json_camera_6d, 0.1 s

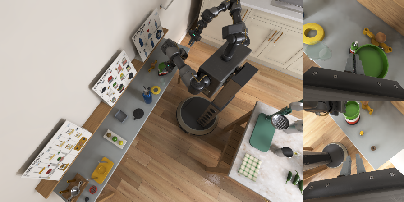R 378 -549 1510, -30 56 77, -52 -77 36, 15. L 125 -313 1606, -56 29 78, 4 -93 38, 4. Base. Camera 2250, -7 -38 -92
{"right": {"position": [0.378, -0.549, 1.510], "rotation": [-0.799, 0.296, -0.524, -0.524, -0.770, 0.364], "gripper": 0.015}, "left": {"position": [0.125, -0.313, 1.606], "rotation": [-0.829, -0.242, -0.504, 0.041, -0.925, 0.377], "gripper": 0.004}, "base": [0.000, 0.000, 0.000]}

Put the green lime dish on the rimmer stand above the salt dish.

{"right": {"position": [0.379, -0.550, 1.509], "rotation": [-0.798, 0.296, -0.525, -0.524, -0.770, 0.363], "gripper": 0.015}, "left": {"position": [0.125, -0.312, 1.609], "rotation": [-0.830, -0.231, -0.508, 0.025, -0.925, 0.379], "gripper": 0.000}, "base": [0.000, 0.000, 0.000]}
